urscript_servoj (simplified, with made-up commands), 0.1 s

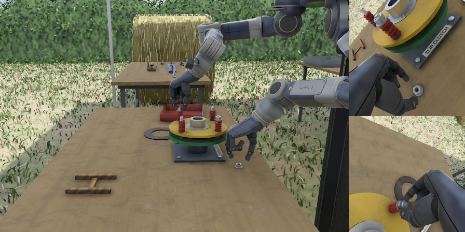R joints 15 82 -99 93 47 -97 114, 501 -59 152, 0 0 -100, 84 -55 0, 4, tips 11 33 124, 16 60 125, 7 45 63, -10 43 56, -22 42 51. L joints 75 58 -138 125 2 -58 64, 324 130 41, 0 0 -100, -94 34 1, 20, tips 15 -22 124, 15 -72 125, 6 -43 74, -10 -40 66, -22 -39 59. Torso joints 641. Base. Camera 552 992 424, -3 -96 -28, -100 3 -1
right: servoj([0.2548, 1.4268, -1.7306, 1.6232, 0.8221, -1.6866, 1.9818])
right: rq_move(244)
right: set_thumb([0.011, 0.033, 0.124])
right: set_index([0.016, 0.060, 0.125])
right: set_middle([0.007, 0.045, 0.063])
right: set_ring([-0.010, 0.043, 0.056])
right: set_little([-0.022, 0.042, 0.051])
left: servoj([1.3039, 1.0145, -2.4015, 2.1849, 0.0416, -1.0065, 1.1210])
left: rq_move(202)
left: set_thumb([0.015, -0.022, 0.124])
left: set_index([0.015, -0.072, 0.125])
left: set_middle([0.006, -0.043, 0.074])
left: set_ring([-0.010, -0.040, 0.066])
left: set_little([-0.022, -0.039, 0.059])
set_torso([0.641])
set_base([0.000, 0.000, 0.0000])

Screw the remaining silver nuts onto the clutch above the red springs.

right: servoj([0.2478, 1.4258, -1.7281, 1.6134, 0.8268, -1.6852, 1.9777])
right: rq_move(243)
right: set_thumb([0.010, 0.032, 0.124])
right: set_index([0.016, 0.061, 0.125])
right: set_middle([0.006, 0.045, 0.063])
right: set_little([-0.022, 0.042, 0.050])
left: servoj([1.3037, 1.0157, -2.4005, 2.1841, 0.0433, -1.0048, 1.1206])
left: set_index([0.015, -0.071, 0.125])
left: set_middle([0.006, -0.044, 0.074])
left: set_little([-0.021, -0.039, 0.059])
set_base([0.000, 0.000, 0.0003])
